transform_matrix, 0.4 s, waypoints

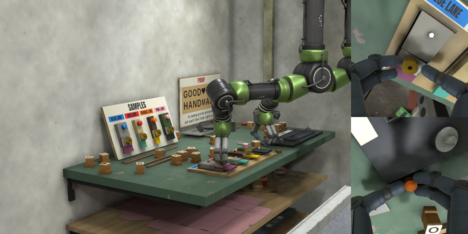R 342 -8 1, -5 2 -100, -94 34 5, 12, tips 0 -15 129, 12 14 131, -12 13 131. L 279 445 36, -3 5 -100, 41 -91 -6, 34, tips 0 26 129, 12 -24 131, -12 -25 130. Base. Camera -493 1823 435, 56 -81 -16, -82 -57 -1
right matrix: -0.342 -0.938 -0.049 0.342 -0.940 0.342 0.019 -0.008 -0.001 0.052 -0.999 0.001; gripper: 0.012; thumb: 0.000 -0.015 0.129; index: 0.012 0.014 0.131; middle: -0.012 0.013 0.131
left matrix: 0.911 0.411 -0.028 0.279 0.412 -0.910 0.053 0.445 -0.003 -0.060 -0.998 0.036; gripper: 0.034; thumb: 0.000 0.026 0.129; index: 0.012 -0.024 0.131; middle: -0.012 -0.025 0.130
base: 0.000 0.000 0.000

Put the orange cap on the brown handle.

right matrix: -0.342 -0.939 -0.043 0.341 -0.940 0.341 0.025 -0.008 -0.009 0.049 -0.999 0.006; gripper: 0.000; thumb: 0.000 -0.010 0.126; index: 0.012 0.009 0.128; middle: -0.012 0.009 0.128
left matrix: 0.959 0.285 -0.003 0.324 0.284 -0.954 0.096 0.439 0.024 -0.093 -0.995 0.077; gripper: 0.029; thumb: 0.000 0.023 0.128; index: 0.012 -0.022 0.130; middle: -0.012 -0.022 0.130
base: 0.000 0.001 0.000
